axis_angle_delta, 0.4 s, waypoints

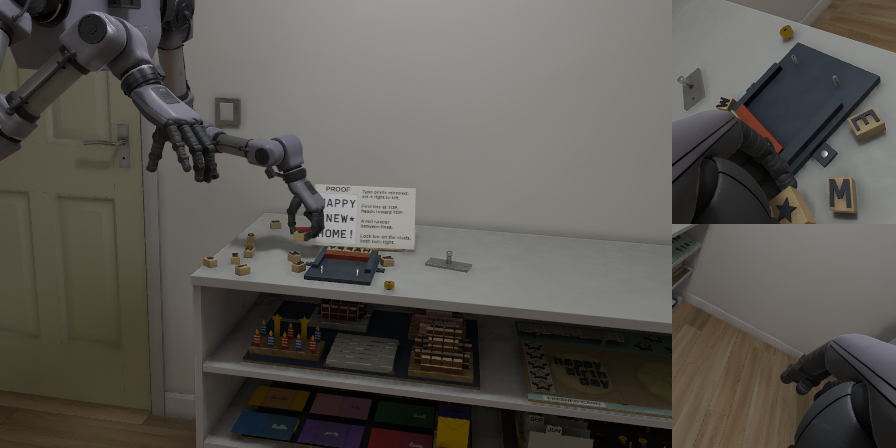R 430 -247 345, 0 0 -100, 100 0 0, 96, tips 15 -12 123, 26 105 124, 5 106 125, -16 106 122, -40 102 103. L 324 384 68, -22 -1 -97, -97 -4 22, 28, tips 15 -26 124, 22 -69 125, 5 -68 125, -12 -43 55, -28 -40 51. Base. Camera 1122 -1139 558, -40 88 -26, 90 42 4

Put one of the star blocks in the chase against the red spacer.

right position: 0.0 0.0 -0.1; rotation: 0.71 0.69 0.13 0.1
left position: 7.1 -1.1 0.0; rotation: -0.01 -0.01 -1.00 35.1; gripper: 1.3; thumb: 0.1 -0.7 -0.2; index: 0.0 0.3 -0.1; middle: 0.0 0.5 -0.2; ring: 0.0 0.1 0.1; little: 0.0 0.1 0.1
base: 0.0 0.0 0.0
